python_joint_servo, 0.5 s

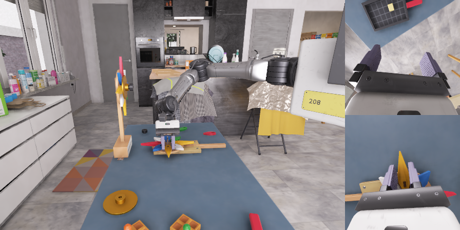R joints 91 72 -113 102 -68 42 -48, 504 -371 804, 26 49 -83, 88 -47 0, 28. L joints 86 54 -63 111 -79 95 -10, 488 235 1048, 10 -30 -95, -93 -37 2, 94. Torso joints 225. Base. Camera 857 248 1159, -49 -82 -30, -85 52 -1
right.servo_j([1.581, 1.256, -1.972, 1.772, -1.194, 0.725, -0.830])
right.gripper.move(0.028)
left.servo_j([1.502, 0.941, -1.096, 1.929, -1.381, 1.665, -0.172])
left.gripper.move(0.094)
torso.move(0.225)
base.move(0.000, 0.000, 0.000)

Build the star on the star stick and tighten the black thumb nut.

right.servo_j([1.596, 1.259, -1.964, 1.778, -1.198, 0.742, -0.811])
right.gripper.move(0.043)
